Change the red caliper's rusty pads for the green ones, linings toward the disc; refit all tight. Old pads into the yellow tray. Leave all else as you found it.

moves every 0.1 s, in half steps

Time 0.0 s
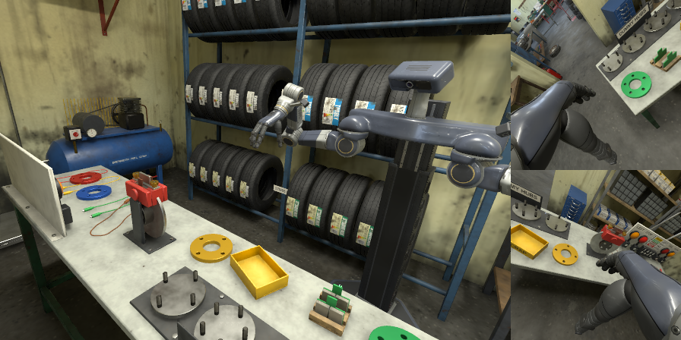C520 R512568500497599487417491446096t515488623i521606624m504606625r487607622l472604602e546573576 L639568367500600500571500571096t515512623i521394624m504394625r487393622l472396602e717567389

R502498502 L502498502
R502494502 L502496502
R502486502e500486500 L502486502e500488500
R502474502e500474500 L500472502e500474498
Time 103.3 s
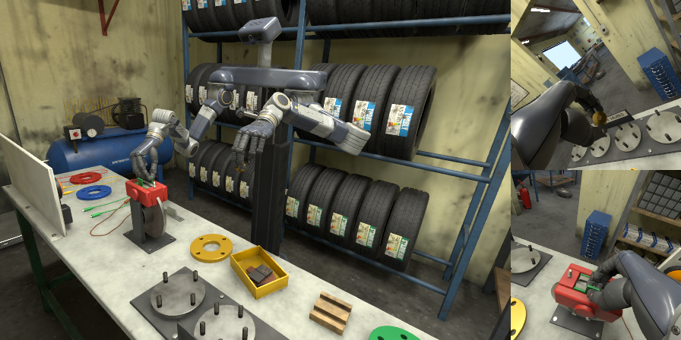C520 R410590457525591468437490423000t515539624i524553625m506553625r489542556l478542551e417590560 L490560412482590459538544581018t516470624i523436625m506438624r490457556l478458551e582551472

Rt500504499i500498499m500498499
Rt500499500i500501500m500501500r500499500
R500498502500502500500t500498500i500502500m500502500r500499500
R500488502t500497500i500503500m500503500
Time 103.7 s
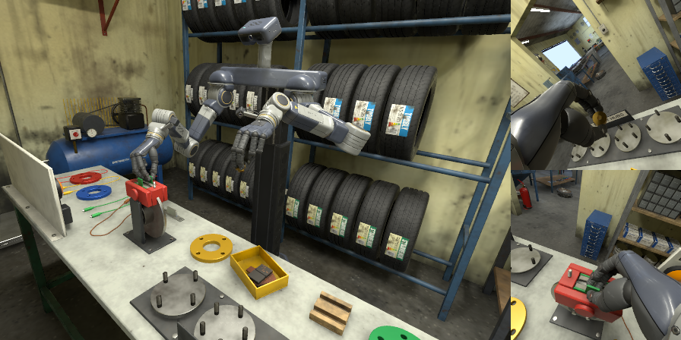C520 R410590457525592468437491423003t515537624i524555625m506555625r490542556l478542551e417590559 L489560412482590459538544581018t516470624i523436625m506438624r490457556l478458551e582551472

R501472506500500502500t500496500i500504500m500504500 Lt500486496m500504499
R505456517505500507500t500488500i500512500m500512500r500500503l500499501e479480485
R511450531509502517500i500512500m500512500r500499504l501498506e479478485
R517472550506504525500r500499507l500499504e495498507
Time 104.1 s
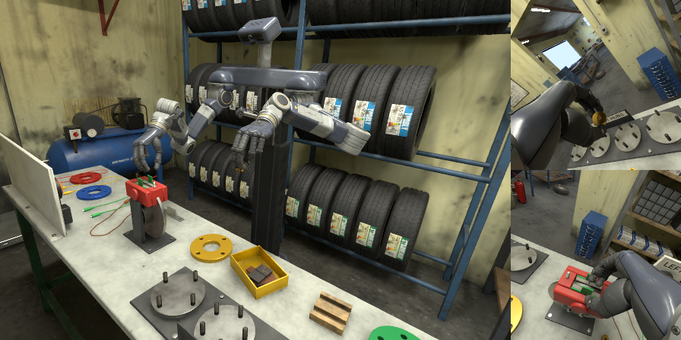C520 R411581461516595472437487423025t515527624i524567625m506567625r490541560l478540555e414586557 L489560412482590459538544581019t515470624i523436625m506437625r490457556l478458551e582551472

R520506568503504530500l500499503
R517538574499504531500r500500504l500500502
R515558573497504527500
R513572565499502516500r500500502l501500502
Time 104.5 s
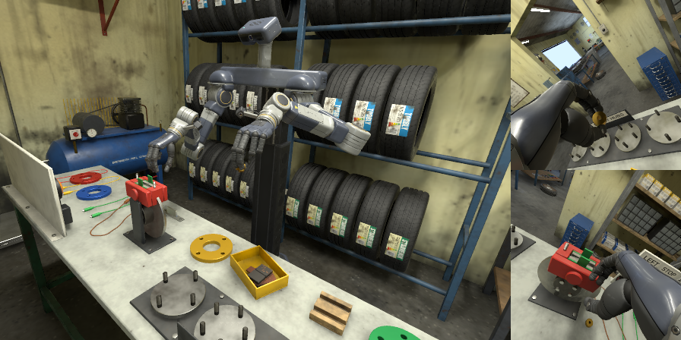C520 R414589475496596471438475425029t515525624i524569625m506569625r490541564l478540557e422596570 L490560412482590459538544581019t515470624i523436625m506437625r490457556l478458551e582551472

R510580557503500508500l501500502
R505586550509500503500
R501588542514500500500r500500501
R500586535523500494500
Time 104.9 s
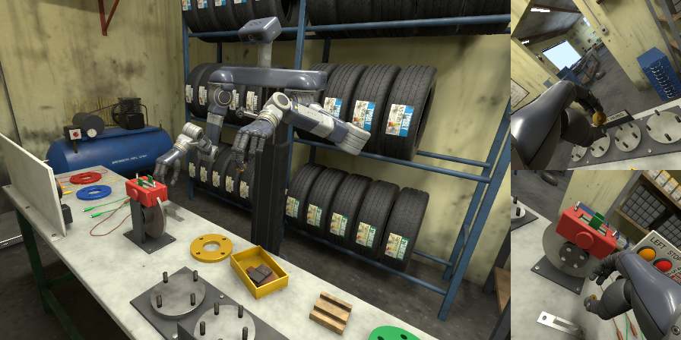C520 R415610487494598479439480423029t515525624i524569625m506569625r490540566l479540559e439605586 L490560412482590459538544581019t515470624i523436625m506437625r490457556l478458551e582551472

R499582529529500491500
R498580523529500491500e489498498
R499576516525500494500e487498498
R498556511515500495500e496500501
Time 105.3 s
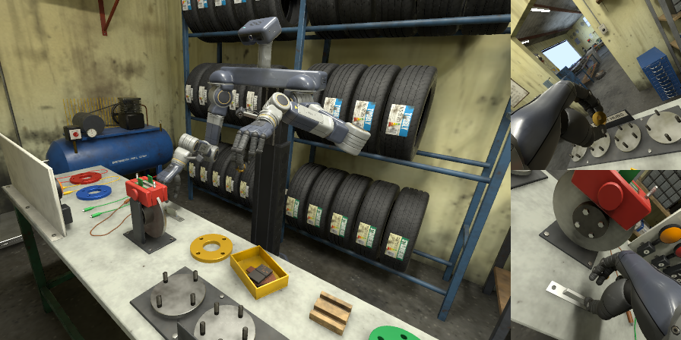C520 R415627492500600499438499421029t515525624i524569625m506569625r490541566l479540559e439605587 L489560412482590460538544581019t515470624i523436625m506437625r490457556l478458551e582551472

R501534506e505502503
R501516504
hold
hold
hold
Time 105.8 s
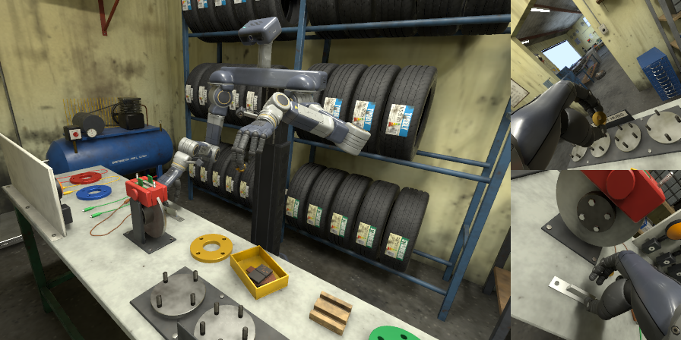C520 R415631492500600500438500421029t515525624i524569625m506569625r490541566l479540559e440605587 L489560412482590459538544581019t515470624i523436625m506437625r490457556l478458551e582551472

R500506500500498500500t500505500i500495500m500495500
R502516500500496502500
R502524502500496502500i500495500m500495500
R500528502500496500500t500504500i500495500m500495500
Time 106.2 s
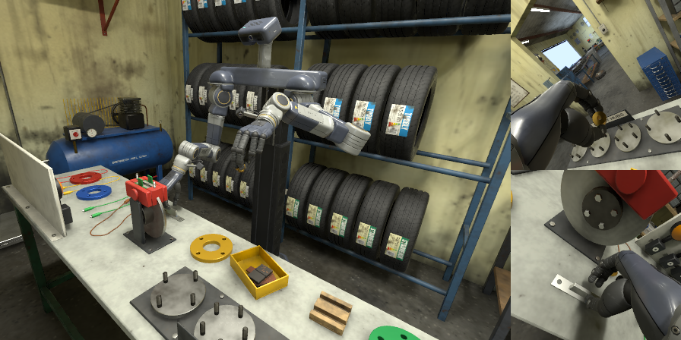C520 R415635492499600500441500420019t515529624i524564625m506564625r490541566l479540559e442606588 L489560412482590459538544581019t515470624i523436625m506437625r490457556l478458551e582551472

R500524502i500495500m500495500
R500516502t500504500i500495500m500495500
R500508502t500504500i500495500m500495500
Rt500504500i500495500m500495500
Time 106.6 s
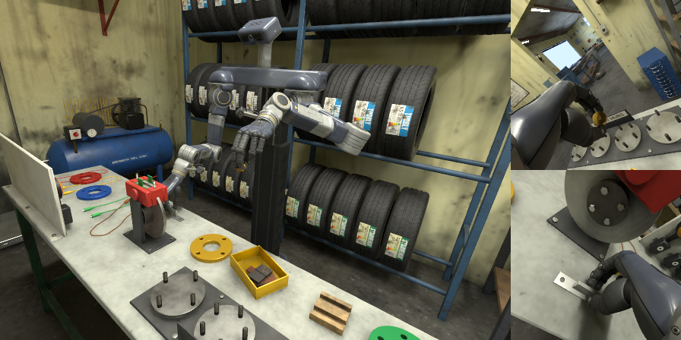C520 R415638492500600500441500419009t515534624i524558626m506557625r490541566l479540559e443606589 L489560412482590459538544581019t515470624i523436625m506437625r490457556l478458551e582551472

Rt500504500i499494500m500495500
Rt500504500i499494500m500495500
Rt500502499i499498499m500499499
Rt501508497i499497498m500497498r500500498l500500499
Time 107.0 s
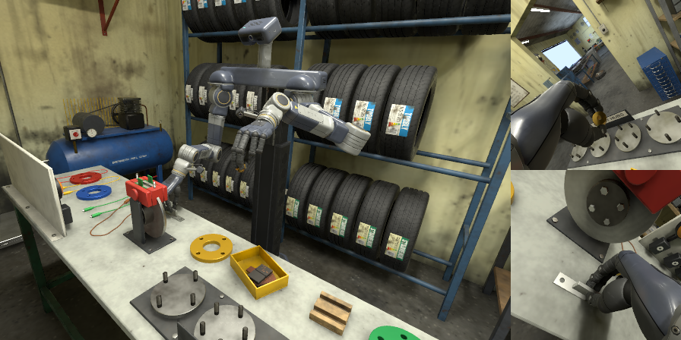C520 R415638492500600500441500419005t515534625i524554626m506555626r490541566l479540559e443606589 L489560412482590459538544581019t515470624i523436625m506437625r490457556l478458551e582551472

Rt501514495i499495497m500495497r500500497l500500497
R500496502t501515495m500494497
R500482502i499493498m499493497r500500497l501501498
R500464502498500500500r500500497l501501498
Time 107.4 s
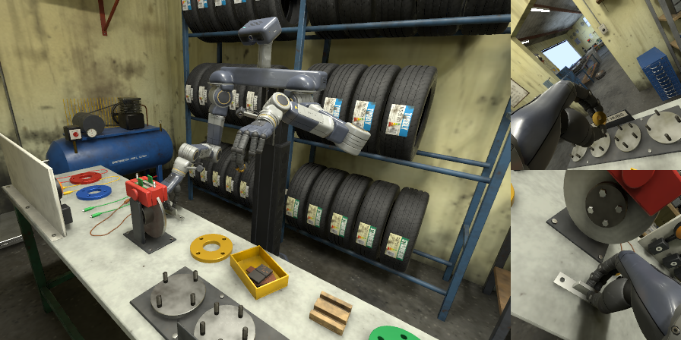C520 R415636492500600500441500419003t515536624i524555626m506555625r490540563l479540556e443606588 L489560412482590459538544581019t515470624i523436625m506437625r490457556l478458551e582551472

R502436500490504504500l501501498
R505412495483506505500i498493497r500500497l500500498
R508402488475508508500
R507402483469512509500r500501497l500500498
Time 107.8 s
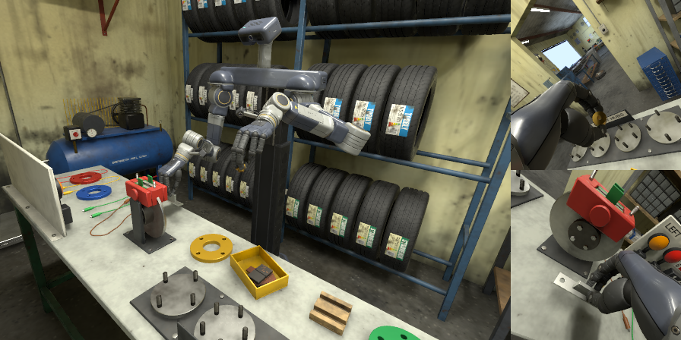C520 R416619490495599488438488423003t515536624i524554625m505554625r490540560l479540554e442606587 L489560412482590459538544581019t515470624i523436625m506437625r490457556l478458551e582551472

R508402474471510509500
R506400466479508506500e440484456
R505402457488504502500r500501498l500501498e414468427
R501406449e412450403
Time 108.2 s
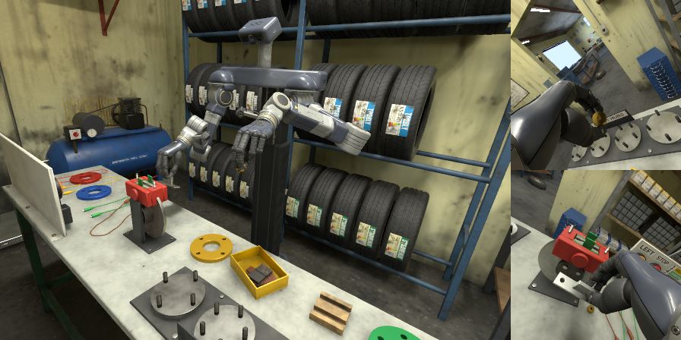C520 R418595480490595472434472430003t515536624i524554625m505554625r490542557l478541552e430602578 L489560412482590459538544581019t515470624i523436625m506437625r490457556l478458551e582551472

R496410442506500499500e420434388
R491412437513498496500
R482418430523494492500
R473430427529490491500
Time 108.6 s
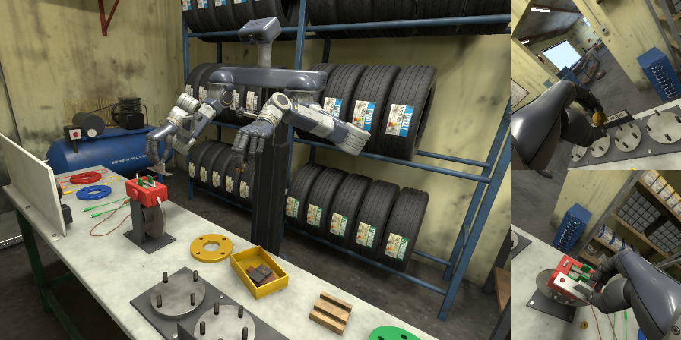C520 R415577465494599486435485425003t515536624i524554625m505554625r490542556l478542551e416584552 L489560412482590459538544581019t515470624i523436625m506437625r490457556l478458551e582551472

R463456425527490491500
R456484431521492492500
R467510459511496496500
R482526487504500499500 Lt500486496
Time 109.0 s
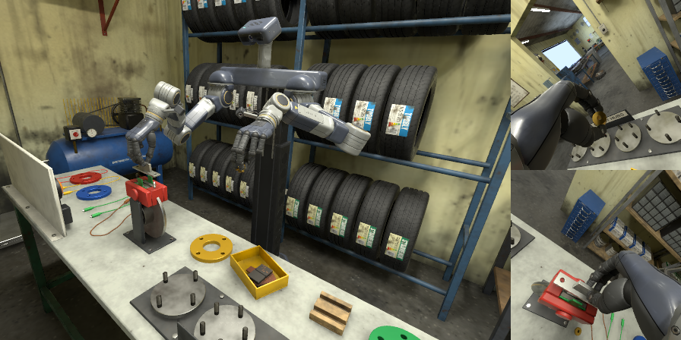C520 R408575453500600500439500421003t515536624i524554625m505554625r490542556l478542551e413568538 L489560412482590460538544581019t515470624i523436625m506437625r490457556l478458551e582551472

R492520501
hold
hold
hold
hold
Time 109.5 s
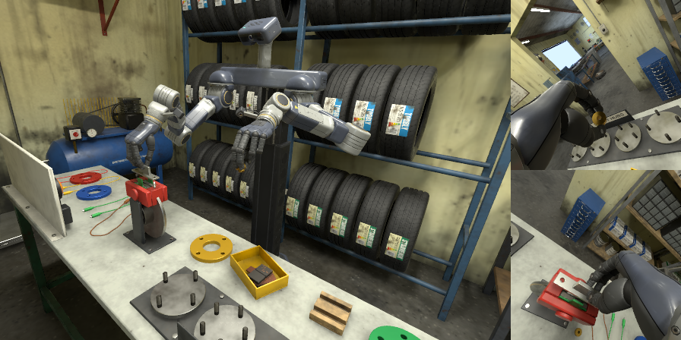C520 R407577453500600500438500421003t515536624i524554625m505554625r490542556l478542551e414569539 L490560412482590459538544581018t514470624i523436625m506437625r490457556l478458551e582551472

hold
R499502504496498501500
R499506506494498499500
R499510506494498499500
